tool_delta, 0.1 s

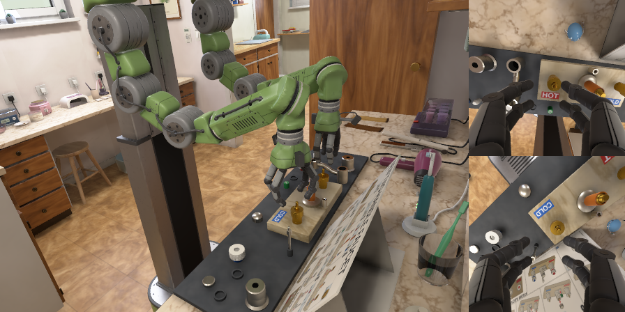R 100 440 661, 0 100 1, 95 0 32, 52, tips 19 -34 147, 18 34 146, -18 34 147, -18 -34 147. L 245 447 870, -1 100 -1, -48 -1 -88, 43, tips 19 30 147, 18 -29 147, -18 -29 146, -18 30 147. Base. Camera 593, -4 43 90, 99 10 0

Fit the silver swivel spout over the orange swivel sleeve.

R464460509501500500499t500500500i500500500m500500500r500500500 L508482507500500461499t500500500i500500500m500500500r500500500 B500500500
